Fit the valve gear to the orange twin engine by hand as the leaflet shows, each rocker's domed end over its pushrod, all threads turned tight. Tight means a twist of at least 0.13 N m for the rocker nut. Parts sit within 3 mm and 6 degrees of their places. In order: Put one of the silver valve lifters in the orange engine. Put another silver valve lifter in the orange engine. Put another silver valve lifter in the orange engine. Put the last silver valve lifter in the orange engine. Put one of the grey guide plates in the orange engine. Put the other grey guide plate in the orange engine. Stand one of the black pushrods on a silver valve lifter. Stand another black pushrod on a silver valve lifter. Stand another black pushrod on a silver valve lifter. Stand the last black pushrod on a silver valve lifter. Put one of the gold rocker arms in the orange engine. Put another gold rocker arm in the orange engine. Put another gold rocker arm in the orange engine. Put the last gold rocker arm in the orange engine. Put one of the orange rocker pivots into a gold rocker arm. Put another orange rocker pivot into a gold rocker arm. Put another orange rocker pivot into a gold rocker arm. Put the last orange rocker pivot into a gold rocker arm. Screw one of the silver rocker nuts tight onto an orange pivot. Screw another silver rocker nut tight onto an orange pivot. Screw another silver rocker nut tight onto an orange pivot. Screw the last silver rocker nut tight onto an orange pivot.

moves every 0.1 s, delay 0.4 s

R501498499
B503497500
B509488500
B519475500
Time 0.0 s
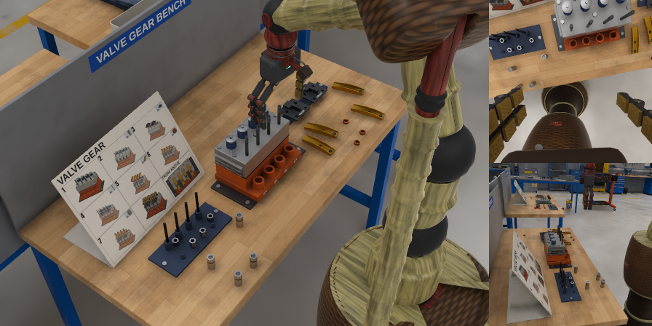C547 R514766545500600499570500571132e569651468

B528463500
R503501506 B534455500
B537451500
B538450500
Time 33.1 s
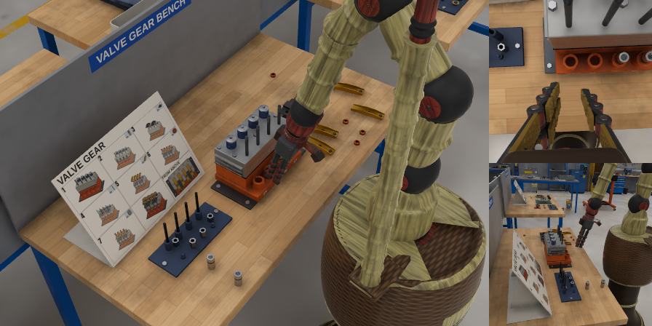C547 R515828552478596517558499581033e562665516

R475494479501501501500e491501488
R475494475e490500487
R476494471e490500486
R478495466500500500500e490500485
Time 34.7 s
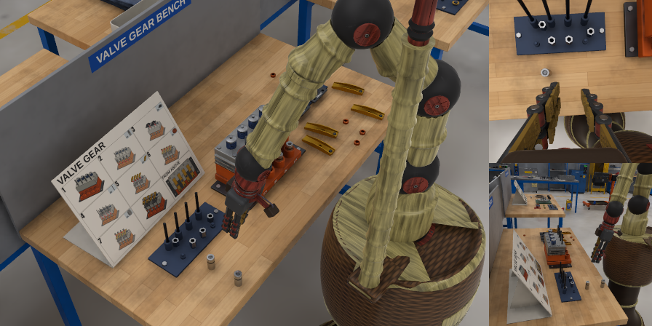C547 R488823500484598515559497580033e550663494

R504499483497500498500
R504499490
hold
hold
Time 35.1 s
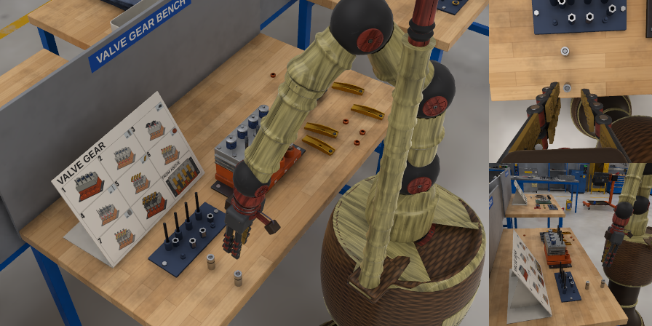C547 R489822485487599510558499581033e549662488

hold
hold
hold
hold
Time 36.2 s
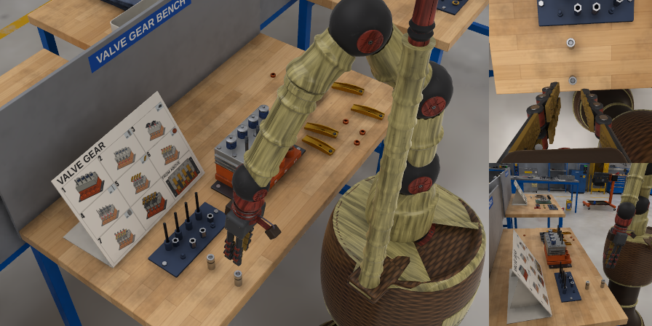C547 R490822481489599508558500581033e549662487

R501501500
R501507500e497509500
R501515500e497518500
R502523500e496524499
R502525500e494525499
R502524500e495525499
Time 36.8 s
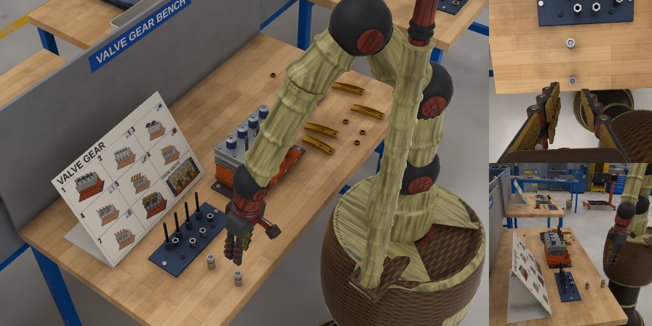C547 R490823481489599508558500581033e548662487

R501522500e497524500
R501520500e499523500
R502518500e500522500
R502513500e504519501
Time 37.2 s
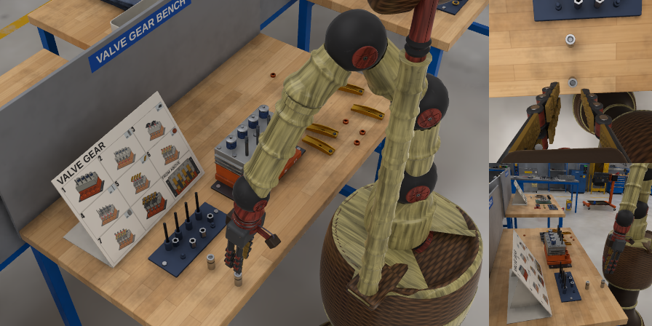C547 R490833481489599508558500581033e547670487

R501506500e503512501
hold
hold
hold
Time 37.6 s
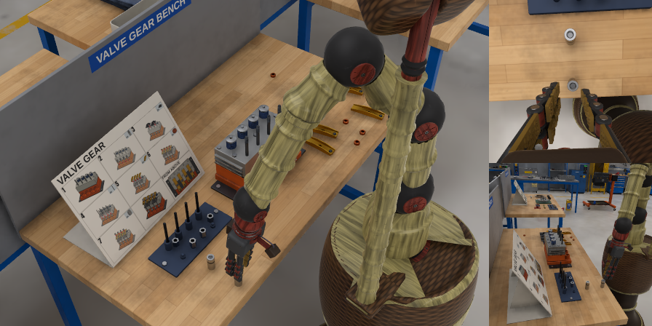C547 R490841481489599508558500581033e547679487

hold
hold
R503504502
R503510503
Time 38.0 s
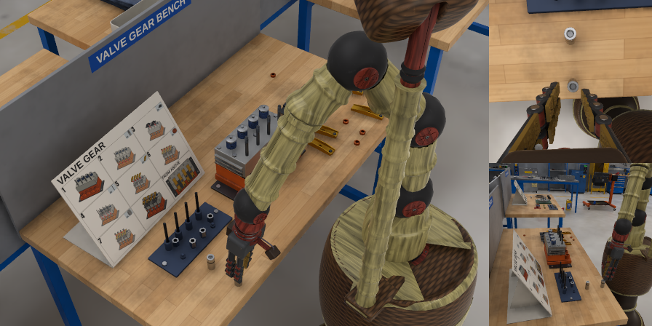C547 R490842481489599508558500581033e549682487

R503514504
R502514503500499500500
R501512501
R502510500
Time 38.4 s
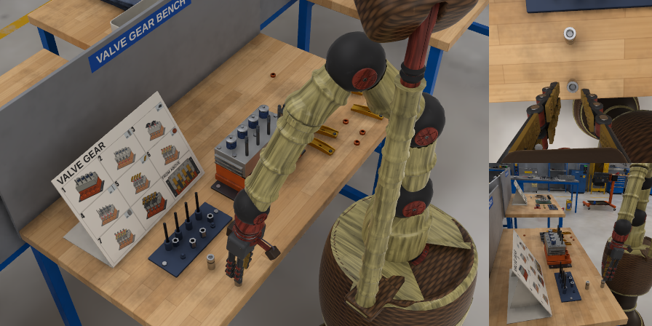C547 R491843482489599508558500581033e548682487

R501505499
hold
R501499500
hold
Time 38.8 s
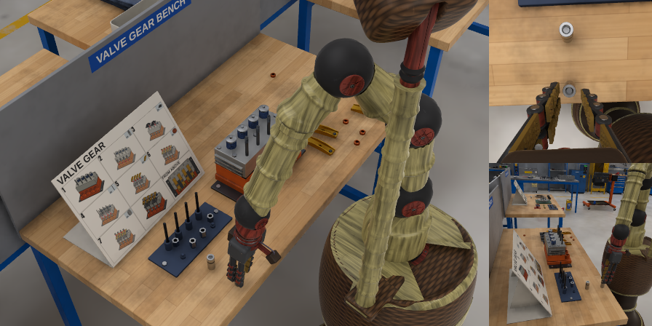C547 R491849483489599508558500582033e543686486

hold
R501498500500500500478
hold
hold
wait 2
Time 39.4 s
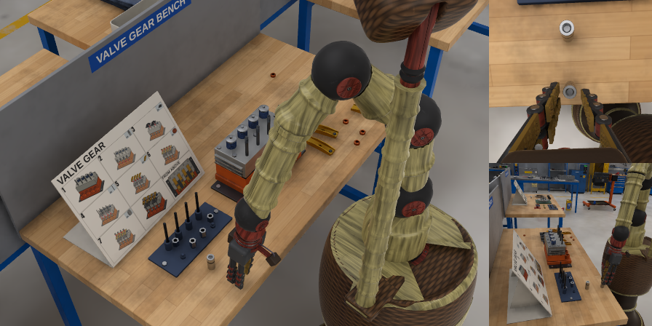C547 R491851483489599508558500582033e542687486

hold
hold
hold
R502498500
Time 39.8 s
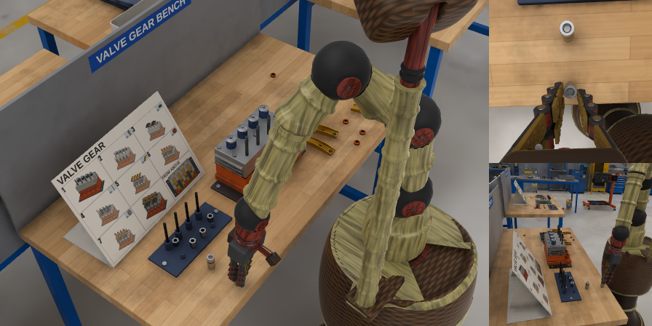C547 R491850483489599508558500582021e542687486

R501496500
R502492505
R505487515
R509485528
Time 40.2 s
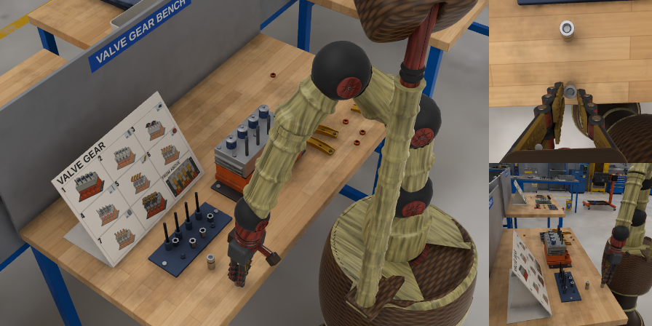C547 R491850483489599508558500582020e542687486

R511483541
R513484550
R514484555
R515486557
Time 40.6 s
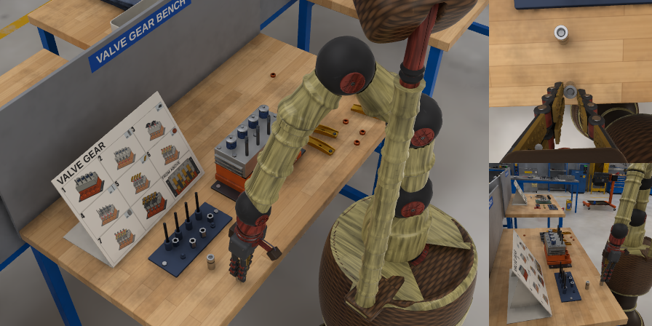C547 R491848485489599508558500582020e544685488

R516486557
R516487557
R515487558
R515488558
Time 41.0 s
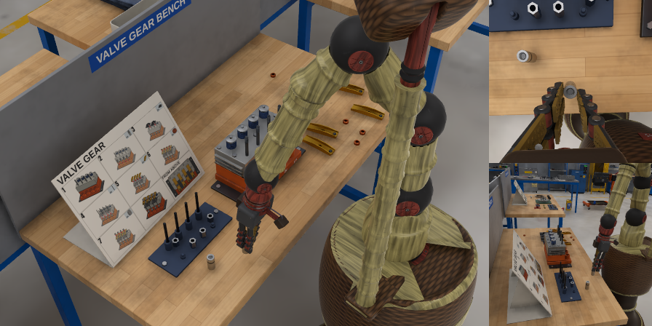C547 R496842506489599506557501582020e551680497

R515488558502501499500
R516488558
R516488559
R516490558
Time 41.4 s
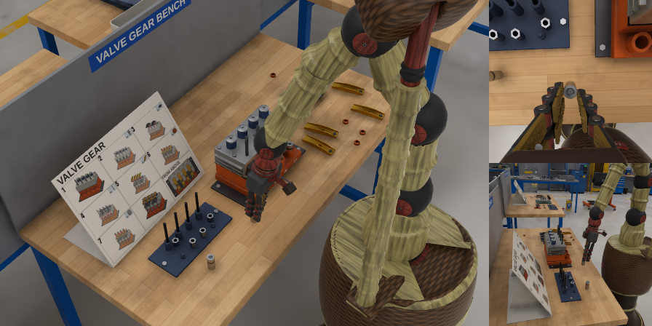C547 R501838529488599506557502582020e557677506

R515492556
R514495550
R511497541
R508500527
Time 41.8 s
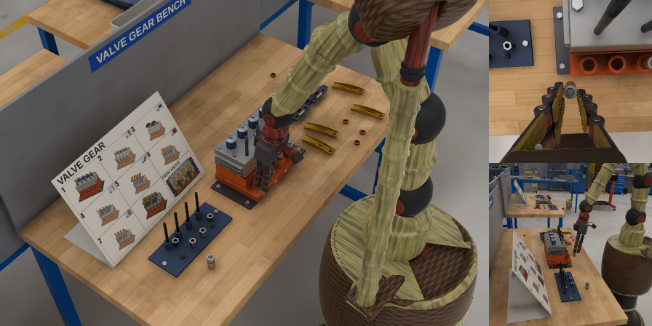C547 R507834552489599507558501581020e561677513

R504501514
R502501505
hold
R501499500
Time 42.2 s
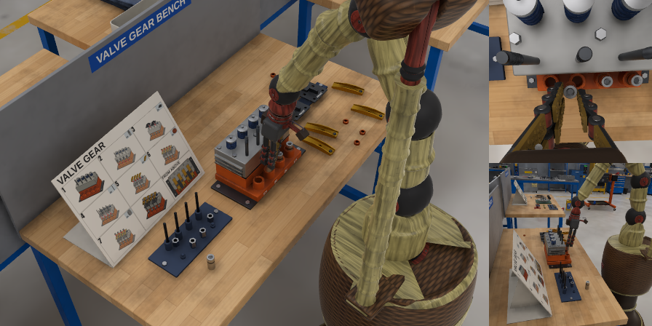C547 R511833571489599507558501581020e562678521

hold
hold
R501500500
R500501500
R500503499
